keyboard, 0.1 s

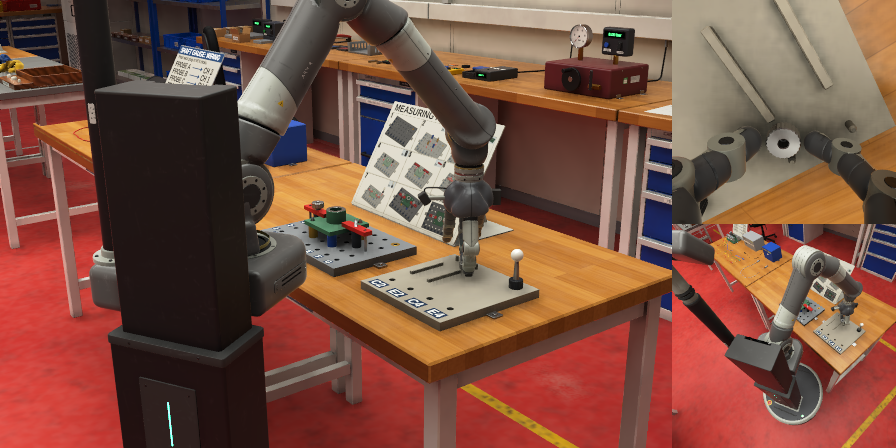R 255 632 1630, 0 100 0, 3 0 100, 35, tips 0 -31 175, 30 121 161, 0 27 178, -30 122 160. Base. Camera 674, -1 32 95, 100 3 0

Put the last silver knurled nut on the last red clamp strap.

> x8 thumb 0 2 0 middle 0 -2 0
